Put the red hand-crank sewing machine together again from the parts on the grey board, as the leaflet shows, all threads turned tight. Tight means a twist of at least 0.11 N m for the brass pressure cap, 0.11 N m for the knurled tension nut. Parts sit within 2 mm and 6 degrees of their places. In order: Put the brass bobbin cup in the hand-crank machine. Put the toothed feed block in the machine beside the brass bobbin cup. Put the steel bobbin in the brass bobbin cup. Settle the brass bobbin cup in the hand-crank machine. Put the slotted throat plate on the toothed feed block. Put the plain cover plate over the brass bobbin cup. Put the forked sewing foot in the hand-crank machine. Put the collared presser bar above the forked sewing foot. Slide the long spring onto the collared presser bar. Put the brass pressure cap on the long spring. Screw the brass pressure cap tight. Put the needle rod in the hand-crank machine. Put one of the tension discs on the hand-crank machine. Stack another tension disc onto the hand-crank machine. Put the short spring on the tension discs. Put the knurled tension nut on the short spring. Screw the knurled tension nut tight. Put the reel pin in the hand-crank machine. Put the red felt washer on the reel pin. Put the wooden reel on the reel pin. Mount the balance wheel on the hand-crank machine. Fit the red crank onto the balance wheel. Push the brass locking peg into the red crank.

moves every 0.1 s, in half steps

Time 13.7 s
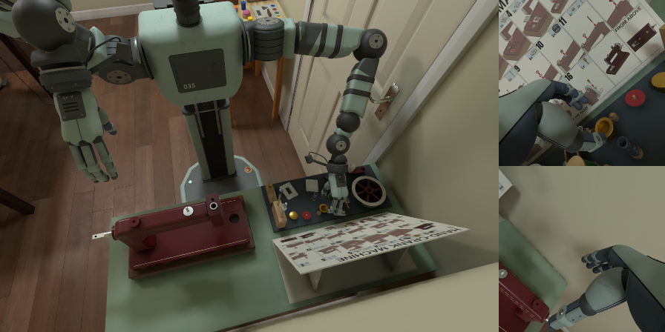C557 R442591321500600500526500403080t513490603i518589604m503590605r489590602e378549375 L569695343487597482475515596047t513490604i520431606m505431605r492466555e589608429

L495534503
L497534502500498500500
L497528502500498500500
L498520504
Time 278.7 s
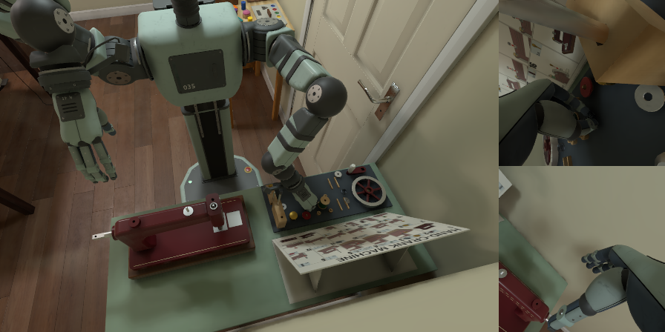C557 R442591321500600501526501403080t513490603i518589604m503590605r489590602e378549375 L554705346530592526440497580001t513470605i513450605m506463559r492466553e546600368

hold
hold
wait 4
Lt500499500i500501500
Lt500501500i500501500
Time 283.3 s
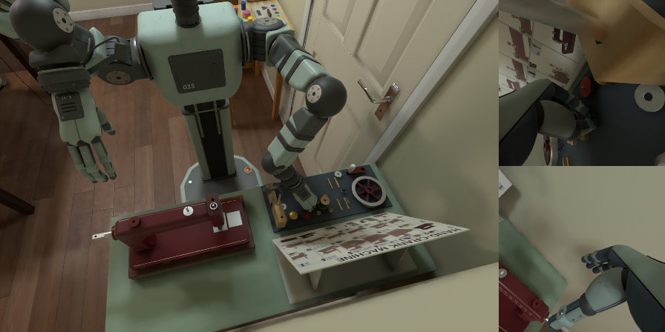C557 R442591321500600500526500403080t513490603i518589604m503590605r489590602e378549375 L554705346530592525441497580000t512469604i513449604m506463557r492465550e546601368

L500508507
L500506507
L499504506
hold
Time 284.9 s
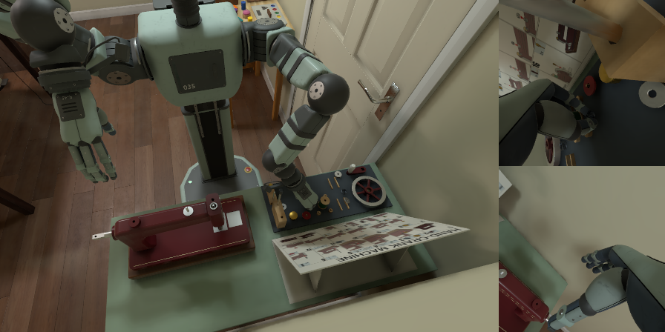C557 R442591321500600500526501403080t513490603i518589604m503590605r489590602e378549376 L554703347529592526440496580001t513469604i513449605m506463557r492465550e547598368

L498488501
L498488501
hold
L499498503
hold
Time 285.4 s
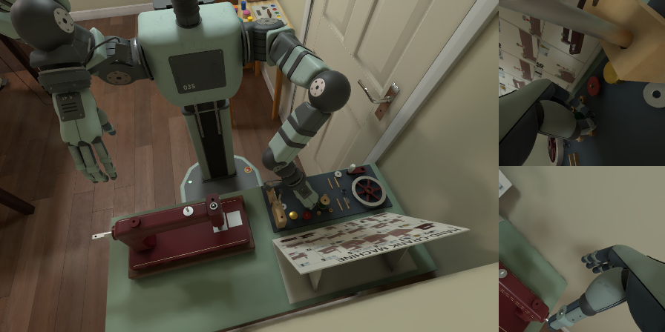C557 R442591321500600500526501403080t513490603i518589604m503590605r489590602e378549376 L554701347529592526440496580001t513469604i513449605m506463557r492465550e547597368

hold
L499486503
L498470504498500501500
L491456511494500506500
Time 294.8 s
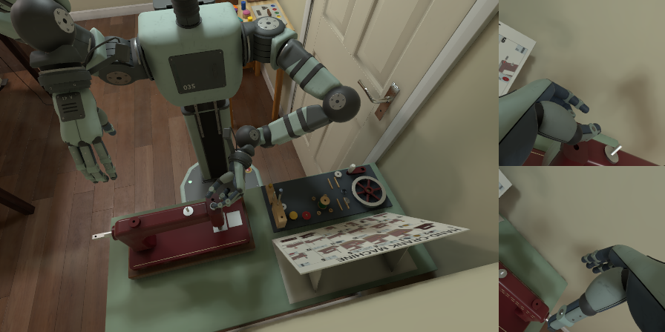C557 R442591321500600500526501403080t513490603i518589604m503590605r489590602e378549376 L481644322421517441440498580011t513477605i513444605m505463561r492466555e561614377

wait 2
L499498503
hold
Lt500503500i500496501m500501504
Lt500513501i501485502m499498517
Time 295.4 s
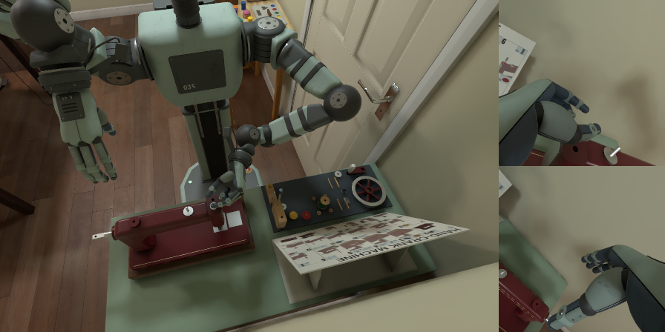C557 R442591321500600500526501403080t513490603i518589604m503590605r489590602e378549376 L481644322421517441440497580012t512478605i513443606m505463563r492466555e561613377

Lt500525501i504475501m498481536
Lt500529498i504475498m500453538
Lt500522497i505481497m500454526
L499500503i504490497m502464508
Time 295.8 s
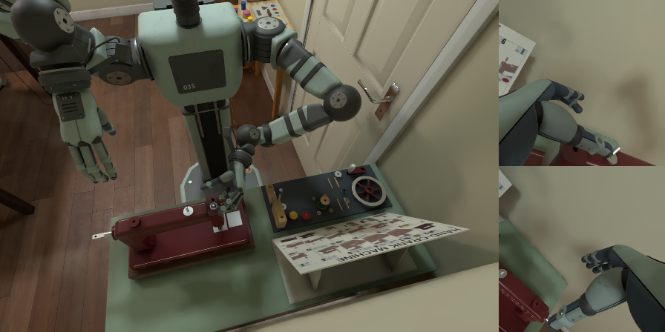C557 R442591321500600500526501403080t513490603i518589604m503590605r489590602e378549376 L481644322421517441440497580071t513506605i517417606m504427605r492466555e561613377

Lm501483500
hold
L503500505t500498501i501501500m500503500
L521500506502502496500t500494501i500504500m500509500
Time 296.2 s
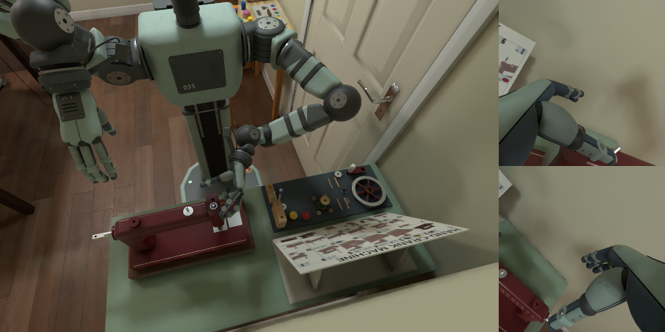C557 R442591321500600500526501403080t513490603i518589604m503590605r489590602e378549376 L481644322421517441440498580081t512510603i520415606m505411605r492466555e561613377

L541500504503504491500t500490501i500506500m500512500
L559498506506504484500t500489501i500507499m500511500
L573500509510506479500m500511500
L580500509512508475500t500495499i500506499m500510500e553418583
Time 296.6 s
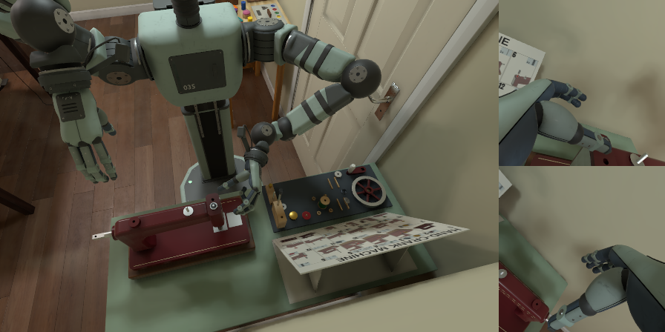C557 R442591321500600501526501403080t513490603i518589604m503590605r489590602e378549376 L494644322422529445443500582060t512498606i520424606m505426605r492466555e572599387

L585502508513508469500t500496498i500507499m500505500e542424585
L580506512515508468500t500493499i500504500m500504500e524434573
L572508514515508468500t500496500i500505500
L569510517514510467500t500495500
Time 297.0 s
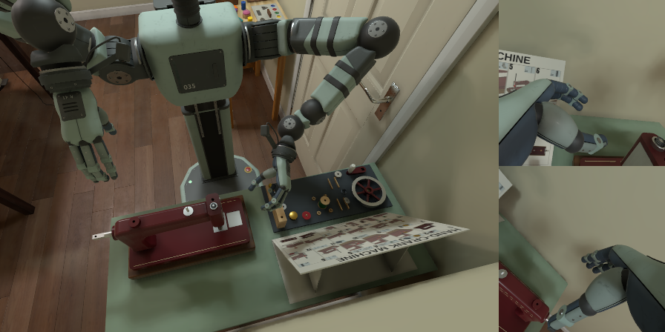C557 R442591321500600500526500403080t513490603i518589604m503590605r489590602e378549375 L512646325428551453448504585048t512492604i520430605m505432605r492466555e579585405

L564512517514510467500i500502500m500501500
L559516521515508468500t500495500i500502500m500503500r500500498
L555520521515508468500t500498500m501500500r500500501
L551526519512510468500m500499500r500500501
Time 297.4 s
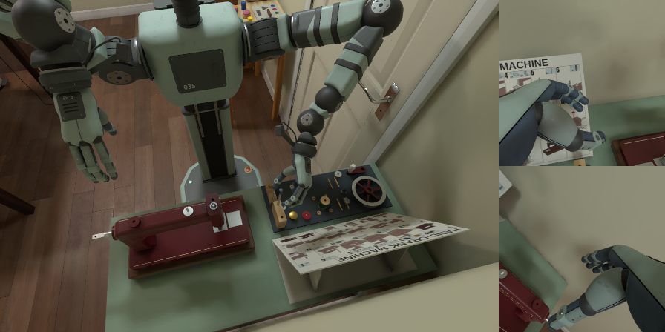C557 R442591321500600500526501403080t513490603i518589604m503590605r489590602e378549375 L526651329440572465455506589042t512488604i519433605m505434605r492466554e580579414

L547532519512510468500
L542540520515508468500
L535546517515508468500
L529552514513508469500
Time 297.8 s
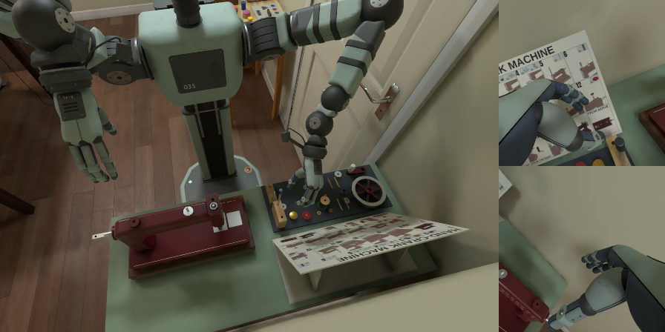C557 R442591321500600500526501403080t513490603i518589604m503590605r489590602e378549375 L536660334457587477463506593043t512488604i519433605m505432605r492466556e579575414

L525560512513508469500
L517568511513508469500
L510574508513508469500
L503580505513510469500
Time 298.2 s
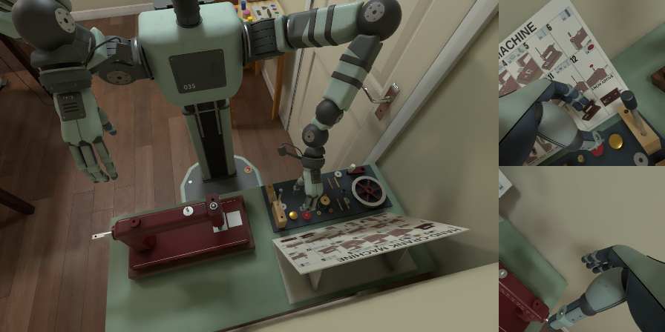C557 R442591321500600500526500403080t513490603i518589604m503590605r489590602e378549375 L542675336478597489470504595043t512488604i519433605m505432605r492466556e574576401

L498580501512508471500e462534417
L496576501509506474500e462540425
L493564500508506480500e463540438
L493552500506504487500
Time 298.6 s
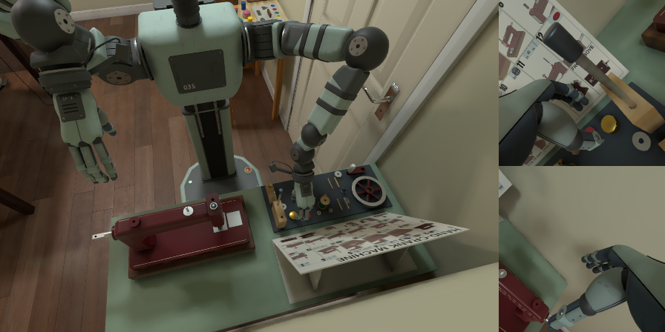C557 R442591320500600501526501403080t513490603i518589604m503590605r489590602e378549375 L542692336496600498476501597043t512488604i519433605m505432605r492466556e566584385

L493538500504502492500
L497520502
hold
hold
hold
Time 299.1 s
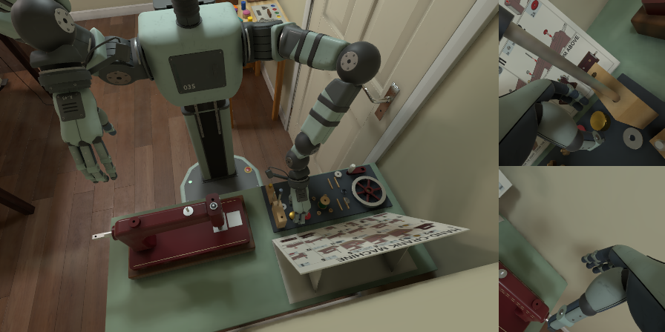C557 R442591321500600500526500403080t513490603i518589604m503590605r489590602e378549376 L541698336500600500477500597043t512488604i519433605m505432605r492466556e563588381

L499498503499500498500
L500504500
L502512499499500498500
L502518499
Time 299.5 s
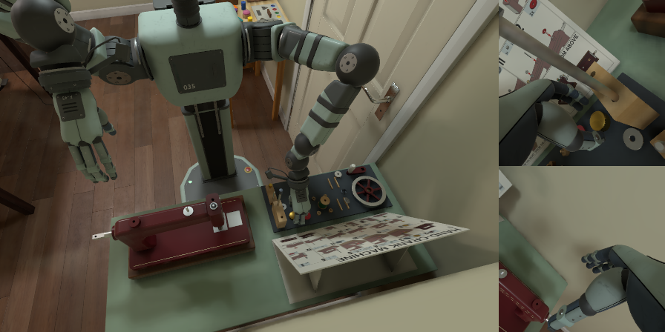C557 R442591321500600500526501403080t513490603i518589604m503590605r489590602e378549376 L541699335501600499477501597043t512488604i519433605m505432605r492466556e562589380

L501520502499498498500
L501518502
L499514503
L499508503
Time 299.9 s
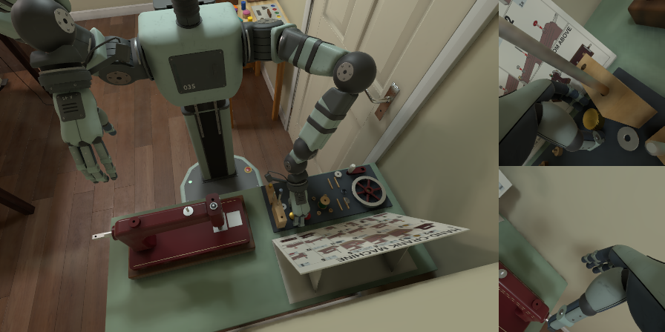C557 R442591321500600501526501403080t513490603i518589604m503590605r489590602e378549376 L542703335502600499476501597043t512488604i519433605m505432605r492466556e562593379

hold
L500500500
hold
hold
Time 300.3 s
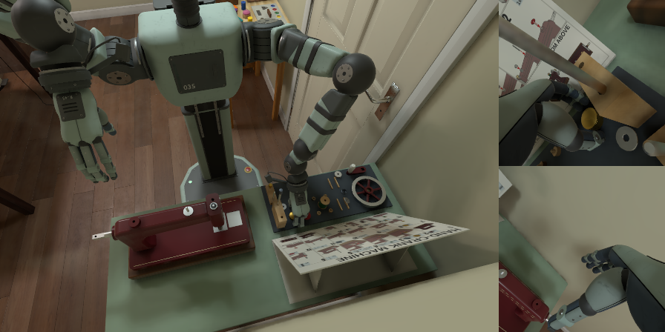C557 R442591321500600500526501403080t513490603i518589604m503590605r489590602e378549376 L542704335502600499476501597043t512488604i519433605m505432605r492466556e562593379

hold
hold
hold
L500498500
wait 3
Lt500497500i500503500m500503500
Lt500495500i500505500m500505500
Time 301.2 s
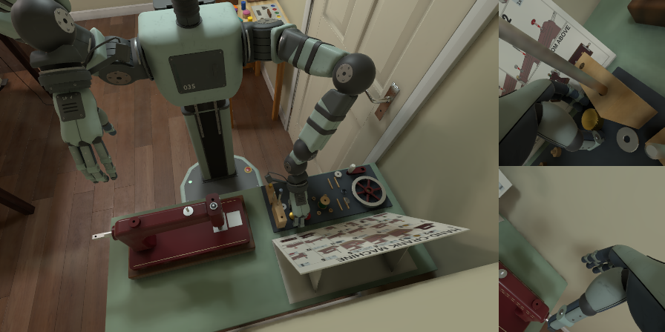C557 R442591321500600500526501403080t513490603i518589604m503590605r489590602e378549376 L542704335502600499476501597040t512487604i519435605m505434605r492466556e562593379

Lm500505500
Lt500496500i500505500m500505500
Lt500496500i500505500m500505500
Lt500496500i500505500m500505500
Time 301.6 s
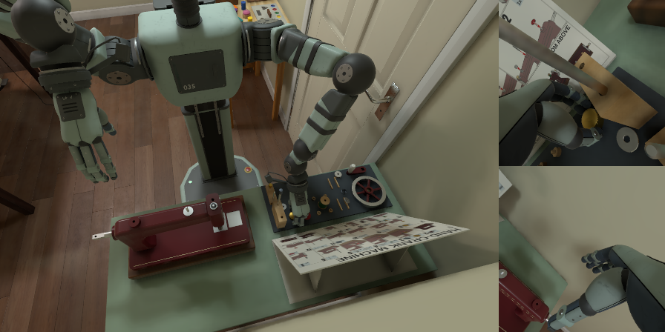C557 R442591321500600500526501403080t513490603i518589604m503590605r489590602e378549376 L542704335502600499476501597029t513482605i519441605m505440605r492466556e562593379

Lt500496500i500505500m500505500
Lt500496500i500505500m500505500
Lt500498500i500505500m500505500
Lt500501500i501500500m500505500
Lt500495499i500502499m500501499
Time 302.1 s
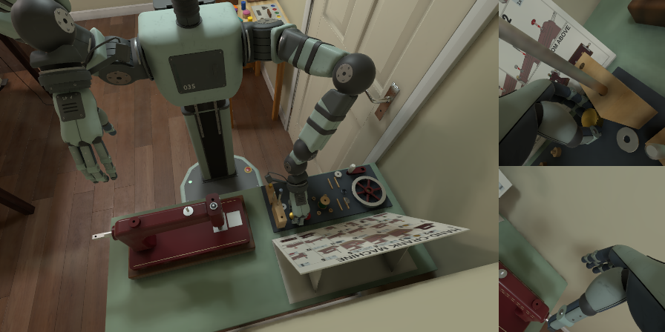C557 R442591321500600500526501403080t513490603i518589604m503590605r489590602e378549376 L542704335502600499476501597023t513481605i520445606m505445606r492466556e562593379

Lt501488497i499504498m500502498r500500498
Lt501484496i499507498m500504498
Lt501489498i499505499m500504499r500500497
Li499506499
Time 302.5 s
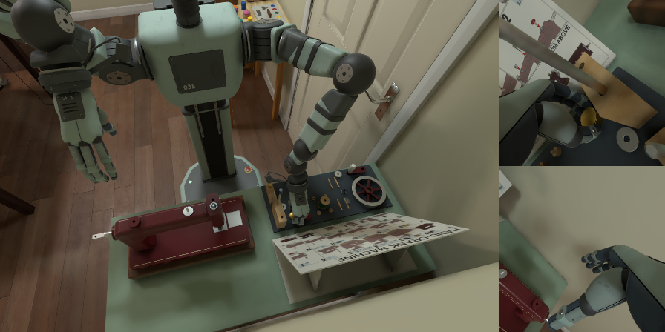C557 R442591321500600500526501403080t513490603i518589604m503590605r489590602e378549376 L542704335502600499476501597021t513478604i520445605m505445605r492466554e562593379

Lm500505498r500500498
Lr500500498
Lt501489497r500500498
Lr500500498
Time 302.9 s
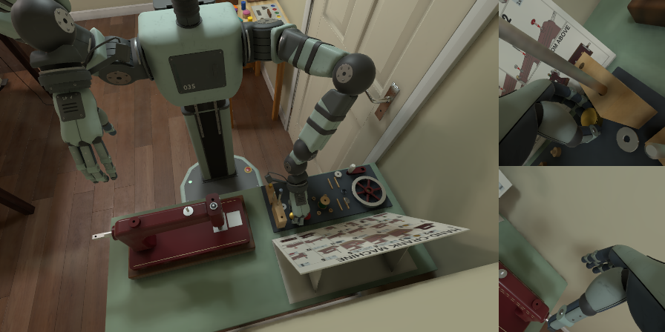C557 R442591321500600500526501403080t513490603i518589604m503590605r489590602e378549376 L542704335502600499476501597021t513479605i520445606m505445605r492466551e562593379

L499490503t501488497i499506498m500505498r500500498
L499476503i499507498r500500498
L499460503498502501500r500499498
L499446503t501488497
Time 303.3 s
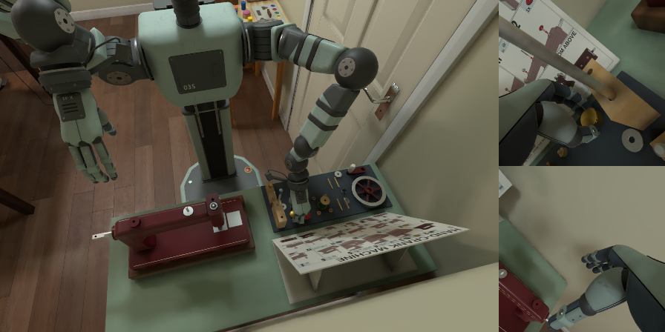C557 R442591320500600501526501403080t513490603i518589604m503590605r489590602e378549376 L542699335501600499477502597021t513479604i520445605m505445605r492466549e562589380

L498430501500502500500r500499499
L496414501502504499500t501487497m500506498r500499499
L493404500500506500500
L490398499500506500500e495428547
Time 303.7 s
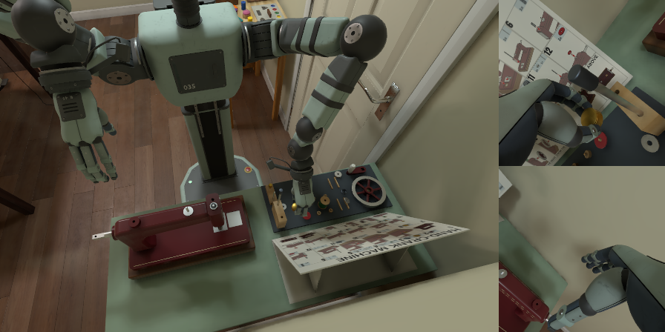C557 R442591321500600501526501403080t513490603i518589604m503590605r489590602e378549376 L541681335501600498479502598021t513479604i520445605m505445605r492465548e562574388

L486396497500506500500i499508498r500499499e491432547
L479400494500506500500t501486496e481436544
L472410490502506499500e472444533
L462424487502504499500
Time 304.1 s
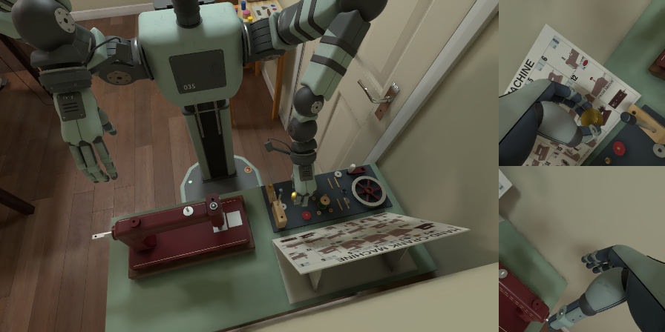C557 R442591321500600500526501403080t513490603i518589604m503590605r489590602e378549376 L536659333501600499484502599021t512478604i520445605m505445605r492464547e558560398

L452444482500504500500
L440462478500506500500
L428472476500506500500
L417470476500506500500
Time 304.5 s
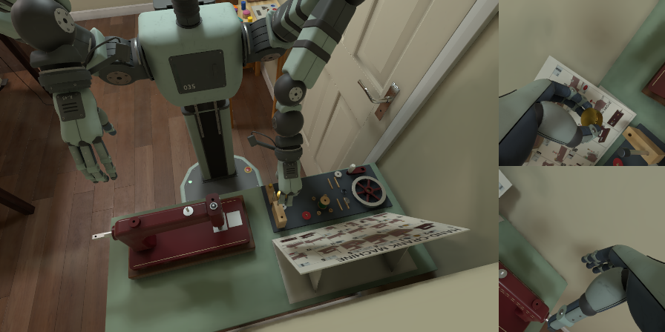C557 R442591321500600500526501403080t513490603i518589604m503590605r489590602e379549376 L523650328501600499488502599021t512478604i520445605m505445605r492464547e548553395

L409468479500506500500
L403468485
L401476489500504500500
L401486489498506501500
